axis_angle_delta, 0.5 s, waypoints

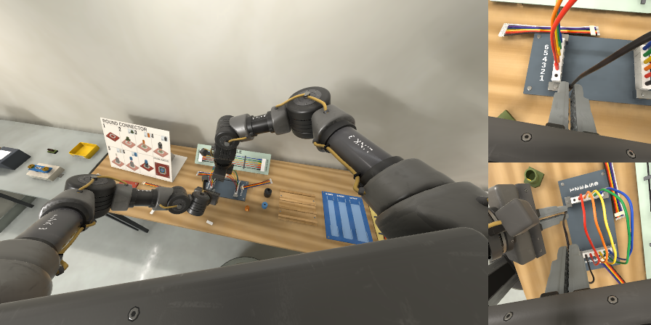R 514 43 201, 8 20 -98, 95 -32 1, 2. L 521 99 72, 62 -15 -77, -40 -91 -14, 5. Base. Camera 123 -10 830, 59 -8 -80, -14 -99 0

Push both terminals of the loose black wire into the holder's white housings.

right position: 2.9 0.9 -2.4; gripper: 0.0
left position: 2.4 1.4 0.0; rotation: -0.95 0.31 -0.06 7.1; gripper: 0.0
base: 0.0 0.0 0.0
